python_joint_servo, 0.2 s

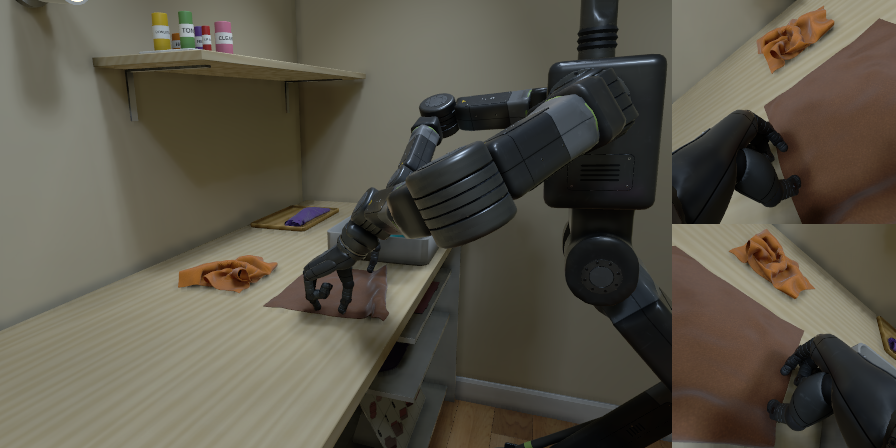R joints 90 14 -119 102 40 -64 109, 462 11 815, -1 7 -100, 100 4 -1, 22, tips 15 22 124, 15 73 125, 6 44 74, -10 40 66, -21 39 60. L joints 61 64 -86 119 30 -57 76, 437 249 815, 0 -7 -100, -100 -4 0, 21, tips 15 -22 124, 15 -72 125, 6 -43 75, -9 -40 66, -21 -39 60. Torso joints 296. Base. Camera 77 1053 1191, 38 -89 -24, -92 -39 -2
right.servo_j([1.571, 0.252, -2.070, 1.779, 0.691, -1.115, 1.903])
right.gripper.move(0.022)
right.move_thumb(0.015, 0.022, 0.124)
right.move_index(0.015, 0.073, 0.125)
right.move_middle(0.006, 0.044, 0.074)
right.move_ring(-0.010, 0.040, 0.066)
right.move_little(-0.021, 0.039, 0.060)
left.servo_j([1.061, 1.115, -1.502, 2.070, 0.529, -1.000, 1.321])
left.gripper.move(0.021)
left.move_thumb(0.015, -0.022, 0.124)
left.move_index(0.015, -0.072, 0.125)
left.move_middle(0.006, -0.043, 0.075)
left.move_ring(-0.009, -0.040, 0.066)
left.move_little(-0.021, -0.039, 0.060)
torso.move(0.296)
base.move(0.000, 0.000, 0.000)

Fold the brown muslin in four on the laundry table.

right.servo_j([1.563, 0.249, -2.074, 1.774, 0.689, -1.113, 1.905])
right.gripper.move(0.014)
right.move_thumb(0.016, 0.029, 0.123)
right.move_index(0.016, 0.067, 0.124)
right.move_middle(0.006, 0.044, 0.071)
right.move_ring(-0.010, 0.040, 0.063)
right.move_little(-0.021, 0.040, 0.058)
left.servo_j([1.059, 1.113, -1.505, 2.065, 0.533, -0.999, 1.319])
left.gripper.move(0.022)
left.move_thumb(0.015, -0.021, 0.125)
left.move_index(0.014, -0.073, 0.126)
